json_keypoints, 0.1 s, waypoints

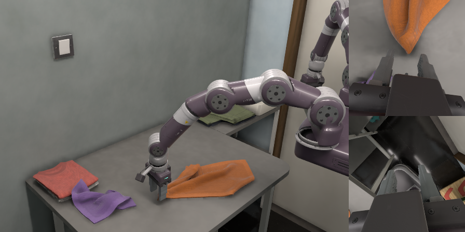R 339 -482 979, 8 -1 -100, -58 -82 -4, 42. L 508 430 827, 9 -11 -99, -97 20 -11, 46. Base. Camera -237 1246 1667, 58 -70 -43, -76 -65 2
{"right": {"points": [329.2, -480.5, 1098.3, 357.2, -456.6, 979.9, 321.3, -507.2, 977.5]}, "left": {"points": [497.1, 442.5, 945.6, 476.3, 436.1, 823.2, 540.2, 423.2, 830.6]}, "base": [0.0, 0.0, 0.000]}

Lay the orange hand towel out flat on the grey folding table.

{"right": {"points": [333.1, -471.1, 1098.3, 361.6, -446.3, 980.2, 325.7, -497.0, 977.3]}, "left": {"points": [497.2, 442.5, 955.6, 476.3, 436.0, 833.2, 540.2, 423.3, 840.5]}, "base": [-0.1, -0.2, 0.000]}
